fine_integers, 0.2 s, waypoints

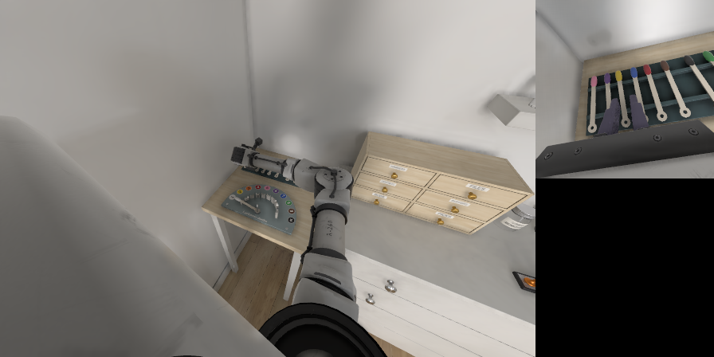R 786 476 858, 72 16 -68, 21 -98 0, 19. Camera 237 47 1418, 59 41 -70, 57 -82 0
78561,47554,85798,-27874,-2905,-12135,1901

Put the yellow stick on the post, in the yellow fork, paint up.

79383,48123,84798,-27873,-2912,-12135,1901
